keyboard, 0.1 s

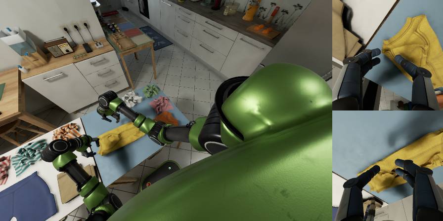R -376 713 360, 5 100 -7, 100 -5 6, 33, tips 0 -26 146, 12 24 147, -12 24 147. L -449 727 163, 2 100 -4, 33 3 94, 31, tips 0 25 146, 12 -23 147, -12 -24 147. Base. Camera 1637, 0 85 53, 100 0 0

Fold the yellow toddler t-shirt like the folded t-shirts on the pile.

R> a13 f2 s9 q1 x1 L> d1 f2 s4 i1 e2
